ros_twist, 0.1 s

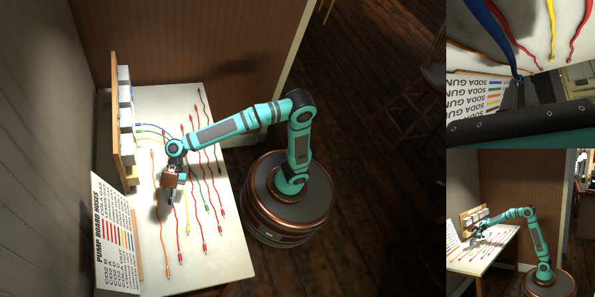R 821 106 73, 31 76 -57, -93 38 0, 14. Camera 907 649 1229, -28 -52 -81, -94 31 12

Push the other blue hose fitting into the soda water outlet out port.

twist: {linear: {x: -0.033, y: -0.159, z: 0.134}, angular: {x: 0.01, y: 0.01, z: -0.34}}
gripper: {position: 0.000}
